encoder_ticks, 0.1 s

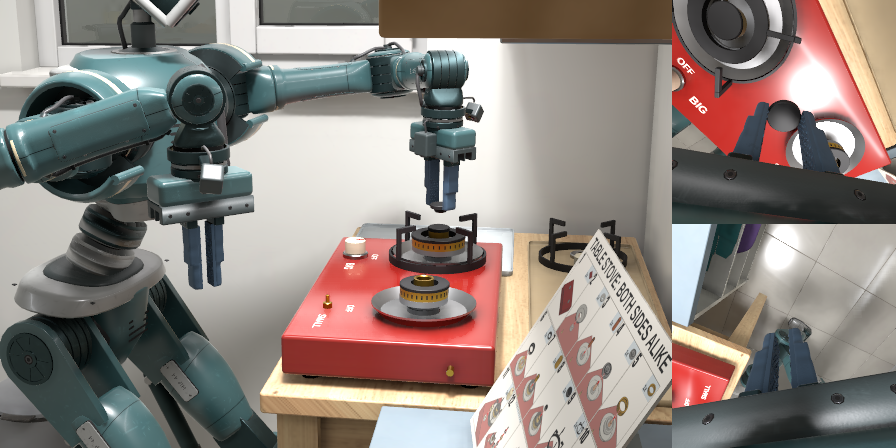R joints 88 89 -70 120 -81 106 -107, 328 -403 237, 1 0 -100, -65 -76 0, 12. L joints 95 38 -86 98 -84 98 -66, 466 155 208, -1 1 -100, 80 -59 -1, 31. Torso joints 328. Base. Camera 856 -1412 602, -33 91 -26, 94 34 -1
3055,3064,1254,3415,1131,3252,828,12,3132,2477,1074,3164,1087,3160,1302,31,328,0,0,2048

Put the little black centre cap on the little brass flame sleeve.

3055,3065,1254,3415,1131,3251,827,12,3136,2354,1078,3094,1087,3158,1355,21,328,0,0,2048
